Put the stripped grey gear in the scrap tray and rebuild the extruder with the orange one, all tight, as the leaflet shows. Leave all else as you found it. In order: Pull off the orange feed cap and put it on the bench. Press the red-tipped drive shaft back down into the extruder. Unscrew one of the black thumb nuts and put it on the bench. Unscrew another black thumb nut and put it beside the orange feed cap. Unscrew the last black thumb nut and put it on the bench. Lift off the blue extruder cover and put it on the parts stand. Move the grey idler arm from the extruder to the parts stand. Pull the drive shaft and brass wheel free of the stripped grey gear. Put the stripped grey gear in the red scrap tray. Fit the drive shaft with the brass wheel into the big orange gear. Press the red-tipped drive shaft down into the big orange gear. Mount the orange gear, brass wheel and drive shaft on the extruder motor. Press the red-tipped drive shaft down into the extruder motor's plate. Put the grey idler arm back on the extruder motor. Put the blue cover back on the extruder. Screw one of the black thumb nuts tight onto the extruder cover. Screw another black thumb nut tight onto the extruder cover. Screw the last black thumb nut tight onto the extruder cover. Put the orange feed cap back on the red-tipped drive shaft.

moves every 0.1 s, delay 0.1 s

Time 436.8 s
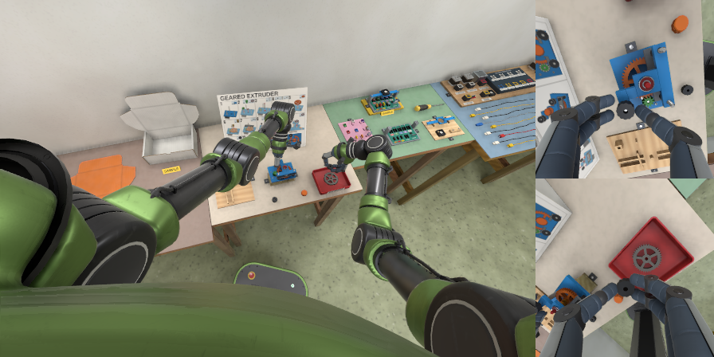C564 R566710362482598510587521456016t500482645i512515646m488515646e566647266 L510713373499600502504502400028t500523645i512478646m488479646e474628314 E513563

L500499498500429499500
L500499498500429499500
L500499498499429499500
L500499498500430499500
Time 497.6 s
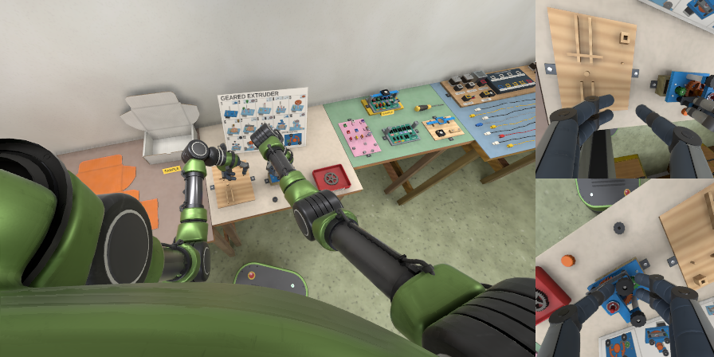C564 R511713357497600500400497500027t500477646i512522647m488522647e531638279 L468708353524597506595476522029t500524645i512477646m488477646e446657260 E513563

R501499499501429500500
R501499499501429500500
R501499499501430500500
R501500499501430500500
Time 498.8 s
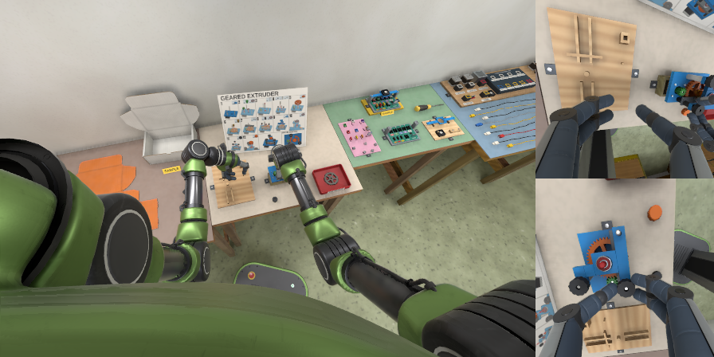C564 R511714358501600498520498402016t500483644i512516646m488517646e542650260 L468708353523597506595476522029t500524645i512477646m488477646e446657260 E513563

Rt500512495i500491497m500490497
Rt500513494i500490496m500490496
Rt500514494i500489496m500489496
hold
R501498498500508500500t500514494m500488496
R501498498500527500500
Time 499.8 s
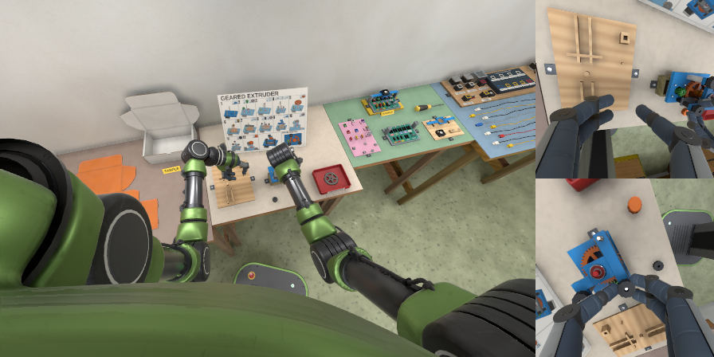C564 R511714357499600496478496402015t500484644i512515646m488516646e540649262 L468708353523597506595476522029t500524645i512477646m488477646e446657260 E513563

R501498499501571499500
R501498499501571499500
R502498497500571499500t500514495i500487496m500492497
R504498495499571499500i500484494m500501500
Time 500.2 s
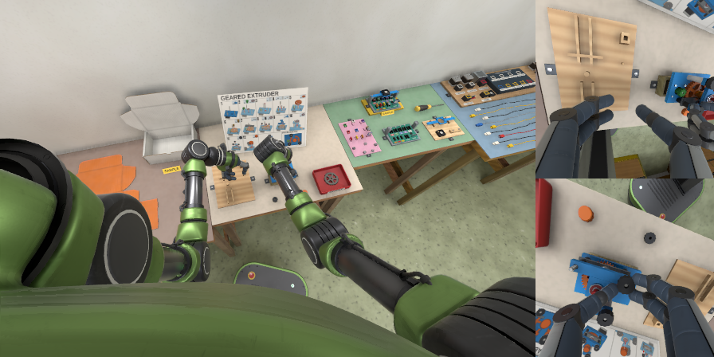C564 R511714358497600499415497447013t500483644i512519647m488509644e534643271 L468708353524597505595476522029t500524645i512477646m488477646e446657259 E513563

R503498495499571499500t500512496m500503501
R501498495499571500500t500511496i500485495m500503501
R500499495499571500500t500510496i500488496
R499499496499571500500t500509497i500489496m500503501
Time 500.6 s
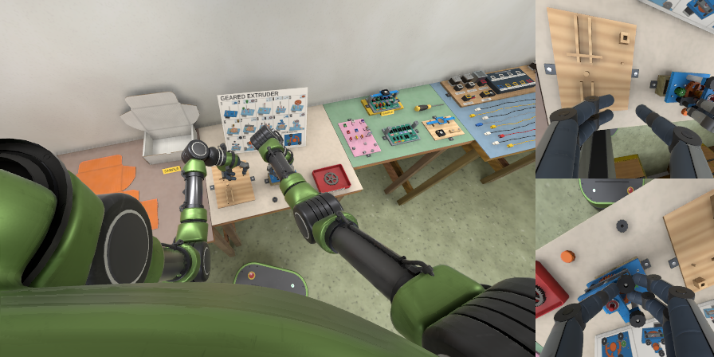C564 R511714357497600502406497534012t500485644i512518647m488510644e528630287 L468708353523597506595476522029t500524645i512477646m488477646e446657259 E513563

R499499496499571501500i500488496
R498499496499571501500t500508497i500486495
R499499495499571501500m500501501
R498499496499571501500t500509497
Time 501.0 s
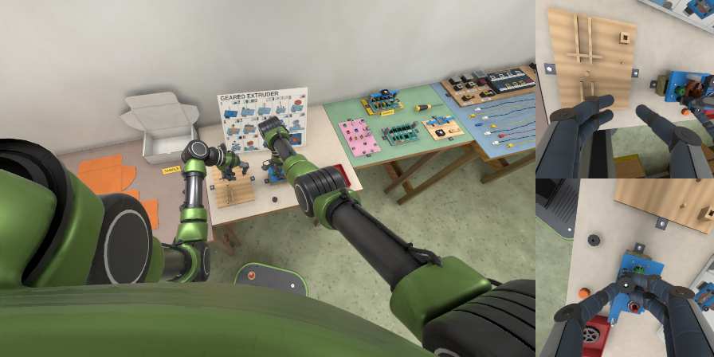C564 R511714357500600504450497587014t500484644i512518646m488512645e529622296 L468708353523597506595476522029t500524645i512477646m488477646e446657259 E513563

R498499497500571502500m500495499
R498499499500571502500
R498499499501571502500
R498499500501571502500t500509497i500488496m500499499
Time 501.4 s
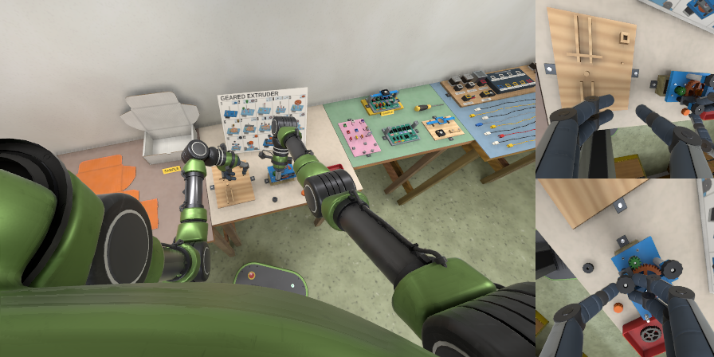C564 R511714357503600503537496593013t500484644i512518646m488510645e538630291 L468708353523597506595476522029t500524645i512477646m488477646e446657260 E513563

R498499500501571502500t500508498i500490497
R498499500501571502500t500507498m500501500
R498499501501571502500i500489497
R499500501502571502500t500507498
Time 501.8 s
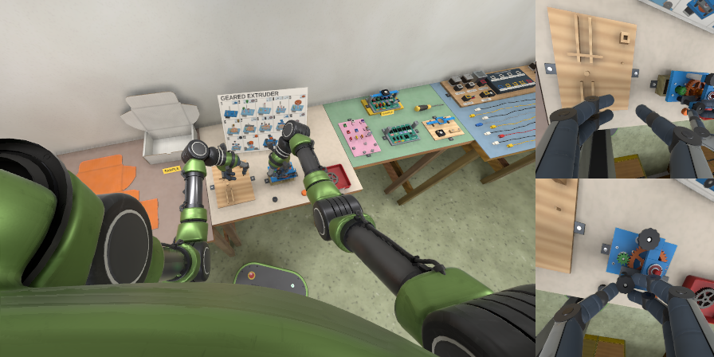C564 R511714357504600500592496538014t500484645i512518646m488511645e543641279 L468708353524597506595476522029t500524645i512477646m488477646e446657260 E513563

R500500502502571501500t500506498i500490497
R501500502502571501500i500492497m500501500
R502499502502571501500t500506498
R502499502502570501500
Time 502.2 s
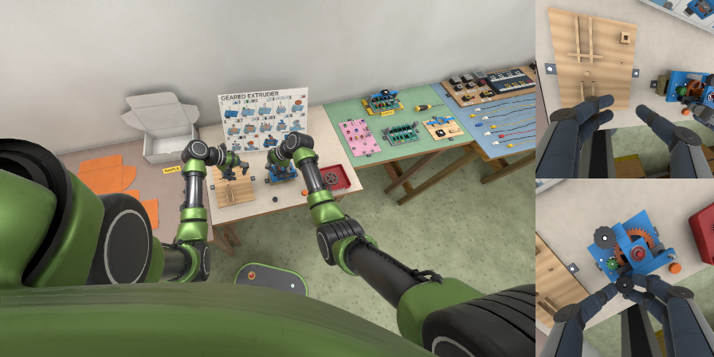C564 R511714357504600497595495469014t500483645i512517646m488511645e545647269 L468708353524597506595476522029t500524645i512477646m488477646e446657260 E513563

R503499503503564500500t500505499i500495498
R503499503503546500500t500501500i500498500
R503499502503526500500t500499500i500501500
Rt500498500i500502500m500502500
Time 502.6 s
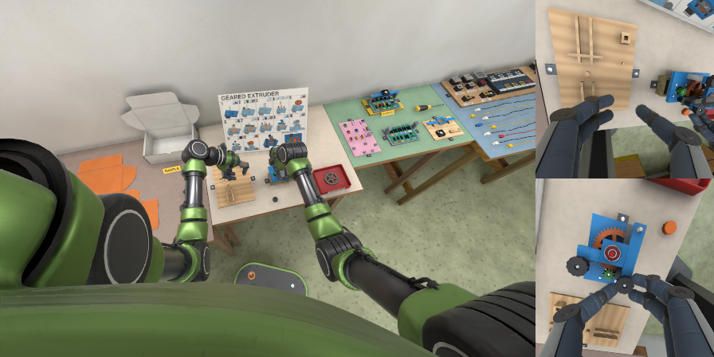C564 R511714357501600496548496412016t500482645i512518647m488512645e544650261 L468708353524597506595476522029t500524645i512477646m488477646e447657260 E513563

Rt500497500i500503500m500503500
Rt500497500i500504500m500503500
Ri500502500m500503500
hold
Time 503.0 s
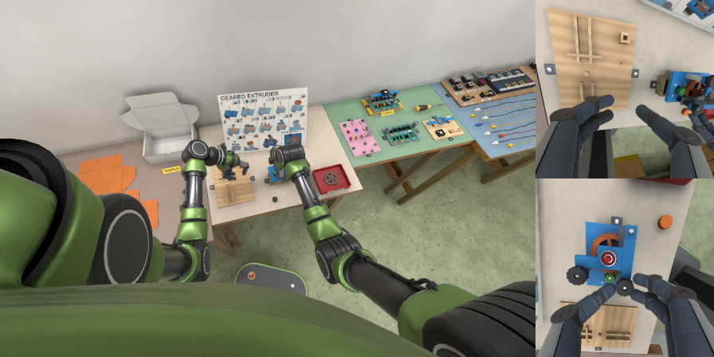C564 R511714357501600497543497410022t500479645i512520647m488515645e544650261 L468708353523597506595476522029t500524645i512477646m488477646e446657260 E513563

hold
R501499499500487500500
R501499498500466500500t500501500
R500498498500447500500
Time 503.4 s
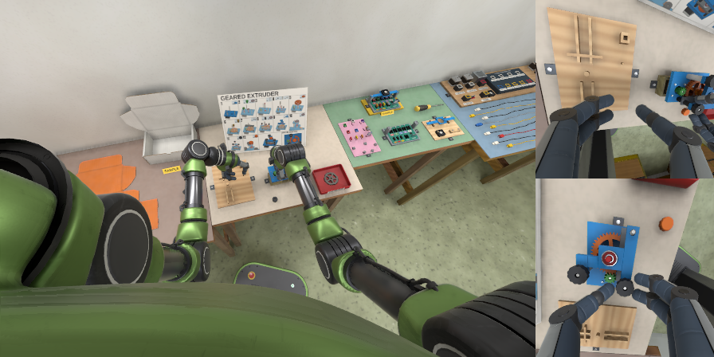C564 R511714358502600497549497413024t500477646i512521647m488517645e544650261 L468708353524597506595476522029t500524645i512477646m488477646e446657260 E513563

R500498498500435500500t500500499m500502501
R499497499500431501500m500503501
R500498499500429501500
R499498499500429501500
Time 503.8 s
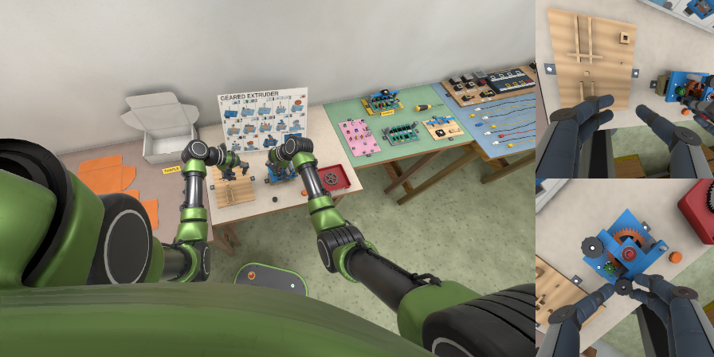C564 R511713357504600499594496466025t500478645i512521647m488518646e545648266 L468708353523597506595476522029t500524645i512477646m488477646e446657260 E513563

R500498499500429501500t500500501m500502500
R500498499500429501500i500501500
R501499498499429501500t500499501m500502501
R500499498499429501500m500502501
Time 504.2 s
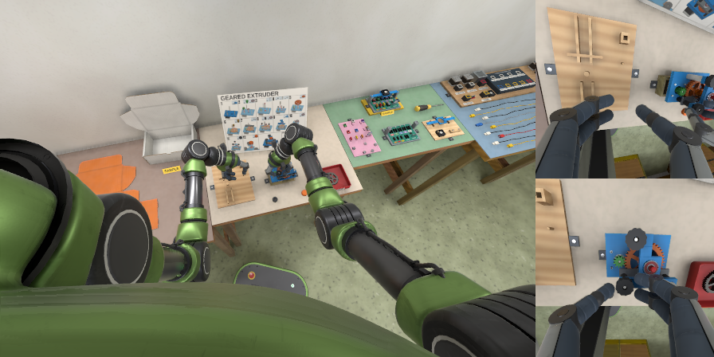C564 R511713357503600502585496553027t500477646i512522647m488520646e542638282 L468708353523597506595476522029t500524645i512477646m488477646e446657260 E513563

R501500498499429500500
R500499498499441500500t500505500i500495500m500495500
R500499497499461500500
Rt500505500i500495500
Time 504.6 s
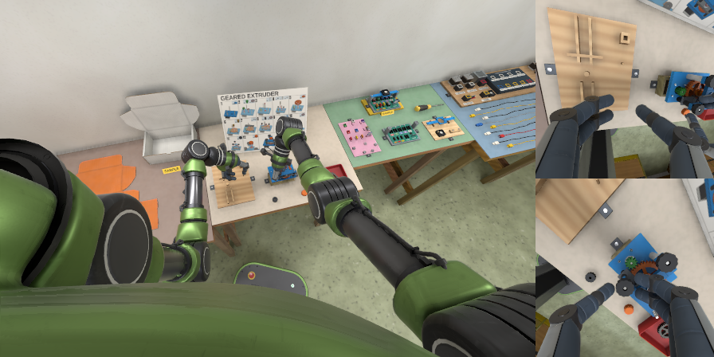C564 R511714357501600503531497595022t500480646i512519647m488518647e537627293 L468708353523597506595476522029t500524645i512477646m488477646e446657259 E513563

Rt500504498i500497499m500497499
Rt500510496i500493498m500492498
Rt500516493i500488495m500487495
hold
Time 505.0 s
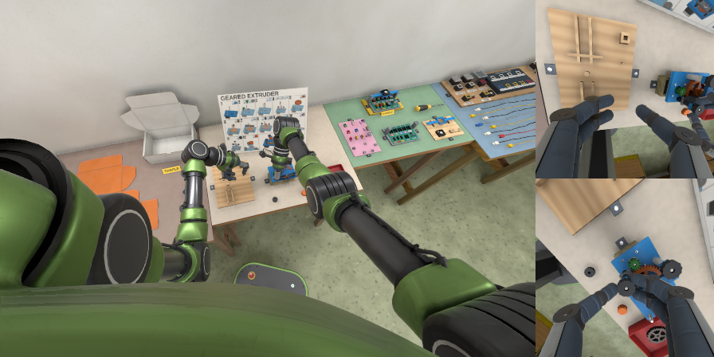C564 R511714357501600503526497597015t500484644i512516646m488516646e536626294 L468708353523597506595476522029t500524645i512477646m488477646e446657259 E513563

Rt500513495i500489496
Rm500489496
hold
R501497498
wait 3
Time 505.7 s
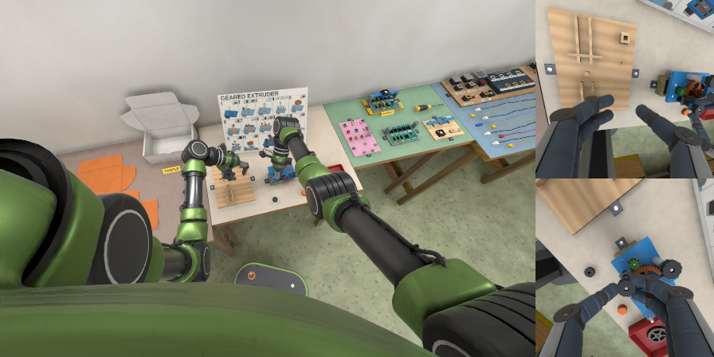C564 R511714356501600503526497596015t500484644i512516646m488516646e536627294 L468708353524597506595476522029t500524645i512477646m488477646e446657259 E513563

R501498498500522500500m500490496
R501498499500544500500i500490497
R501498498500562500500
R501497499501569501500t500512496
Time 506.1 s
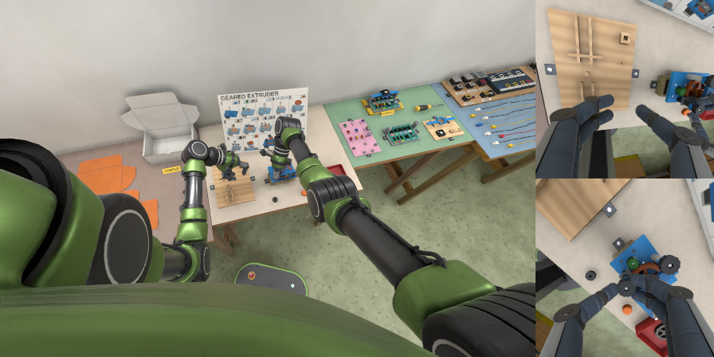C564 R511714357502600502551497586015t500484644i512516646m488516646e540632289 L468708353524597505595476522029t500524645i512477646m488477646e446657259 E513563

R501498499501571501500
R500498499501572501500
R501498499500572501500t500511496i500492497m500491497
R501498499500572501500i500493497m500492497
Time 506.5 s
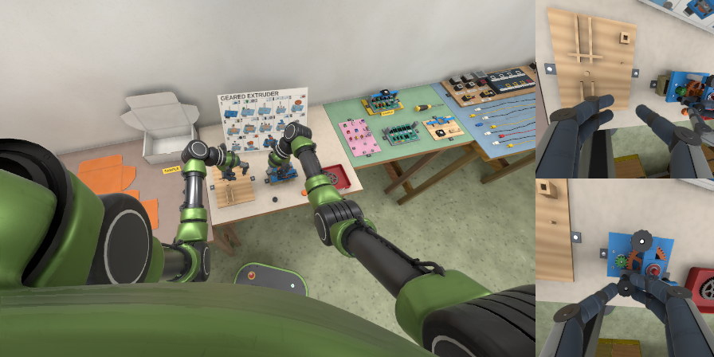C564 R511714357504600501594496533015t500483645i512515646m488515646e543641279 L468708353524597506595476522029t500524645i512477646m488477646e446657259 E513563

R501498499501572501500t500510496
R501498499501571501500t500509497i500494498
R501498499502570501500m500493498
R501498499502567501500t500508497i500495498m500494498
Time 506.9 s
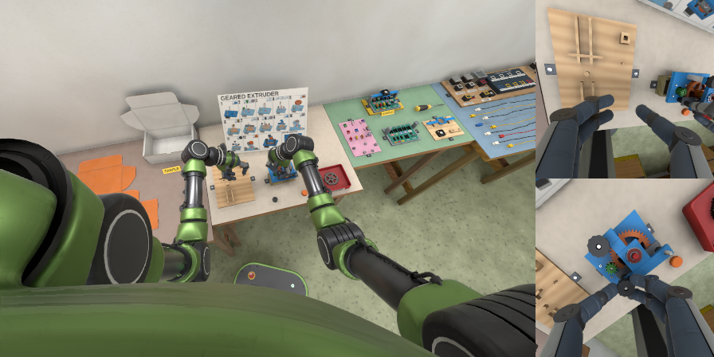C564 R511714357503600497589496454015t500483645i512515646m488515646e545648266 L468708353524597505595476522029t500524645i512477646m488477646e446657259 E513563

R501497500502551500500t500503499i500498499m500498499
R501496500502530500500t500499500i500501500m500501500
R500496500501513500500t500498500i500503500m500501500
Rt500498500i500504500m500503500
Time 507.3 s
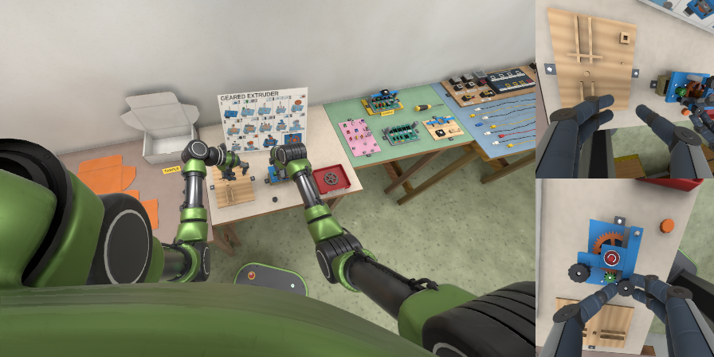C564 R511713357501600497545497411018t500481645i512516646m488517646e544650260 L468708353523597505595476522029t500524645i512477646m488477646e446657260 E513563

Rt500498500i500504500
hold
Rm500502500
Rt500499500i500502500m500502500
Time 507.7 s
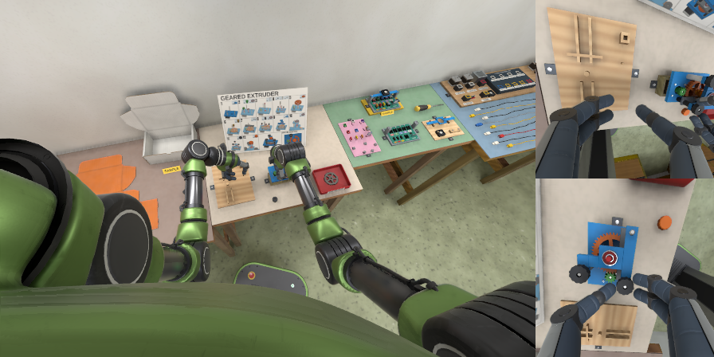C564 R511713358501600497543497410025t500479645i512520646m488520646e544650261 L468708353523597506595476522029t500524645i512477646m488477646e446657260 E513563

Rt500499500m500502500
Rt500499500
Rt500499500
Rm500501500
hold
hold
R501500499
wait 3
R505489497501497500500 L511497495
